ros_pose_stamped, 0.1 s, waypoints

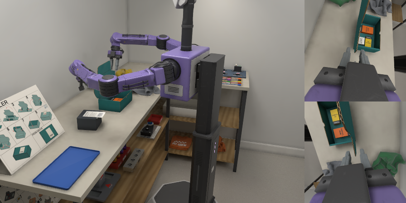R 647 -136 213, -8 33 -94, 98 20 -2, 30. L 579 199 191, 13 -70 -71, -98 -20 2, 30. Base. Camera -544 1547 768, 43 -82 -37, -88 -47 1
right_pose: {position: {x: 0.6469, y: -0.1360, z: 0.2132}, orientation: {x: -0.625, y: -0.761, z: -0.103, w: 0.138}}
right_gripper: {position: 0.0300}
left_pose: {position: {x: 0.5787, y: 0.1992, z: 0.1907}, orientation: {x: 0.718, y: -0.581, z: 0.291, w: 0.249}}
left_gripper: {position: 0.0300}
base: {forward: 0.0000, left: 0.0000, turn_left: 0.000}

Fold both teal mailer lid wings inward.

right_pose: {position: {x: 0.6450, y: -0.1291, z: 0.1920}, orientation: {x: -0.625, y: -0.761, z: -0.103, w: 0.138}}
left_pose: {position: {x: 0.5817, y: 0.1839, z: 0.1756}, orientation: {x: 0.720, y: -0.580, z: 0.291, w: 0.246}}
base: {forward: 0.0001, left: 0.0000, turn_left: 0.000}
